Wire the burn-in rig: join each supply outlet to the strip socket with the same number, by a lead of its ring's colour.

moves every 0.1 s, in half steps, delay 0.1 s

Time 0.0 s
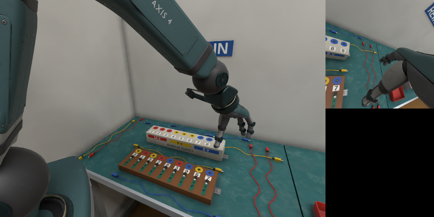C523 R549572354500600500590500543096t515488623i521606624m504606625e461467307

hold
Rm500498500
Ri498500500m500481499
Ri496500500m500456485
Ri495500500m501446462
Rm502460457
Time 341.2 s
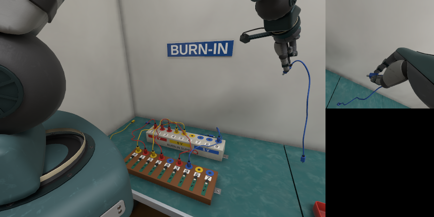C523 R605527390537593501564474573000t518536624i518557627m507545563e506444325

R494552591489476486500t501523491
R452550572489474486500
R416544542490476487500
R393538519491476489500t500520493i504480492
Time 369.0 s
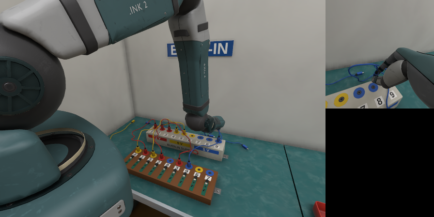C523 R550599410498582557595483528001t515536624i516559626m506545563e511477353

hold
hold
R500498500
hold
hold
R500498500
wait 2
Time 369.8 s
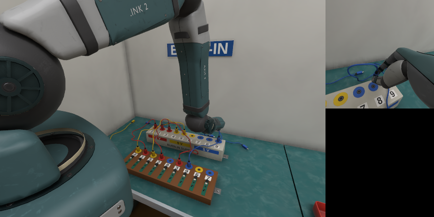C523 R550599410498582557595483528001t515536624i516559626m506545563e511477353

hold
R498510501503500498500t503511497i501491497
R498522501505500496500
R498526501
R498522501
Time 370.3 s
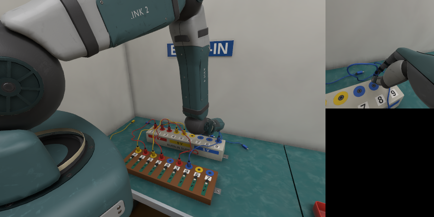C523 R550602410499581559594481528001t516536624i516559626m506545563e512481354

R499518498
R500514500
R500512500
R500510500
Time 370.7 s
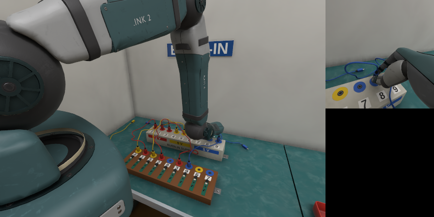C523 R550605410499581559594481528001t516536624i516559626m506545563e512484355

Rt501512496i501489496
R500504500
Rt501514495i502487495
Rt501516494i502485494
